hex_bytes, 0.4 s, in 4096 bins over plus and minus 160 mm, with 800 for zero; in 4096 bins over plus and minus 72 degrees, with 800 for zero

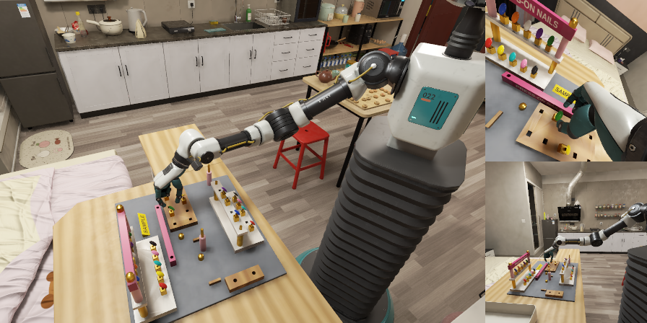R -213 708 664, 6 99 -13, -91 0 -41, 17, tips 15 24 124, 15 69 126, 7 44 74, -10 40 66, -21 40 59. Base. Camera 801, 3 62 79, 100 -5 0

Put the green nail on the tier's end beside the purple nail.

7B68069C27F580880CD6D80781F8007FF7DC809800800800800800800800800800800800800
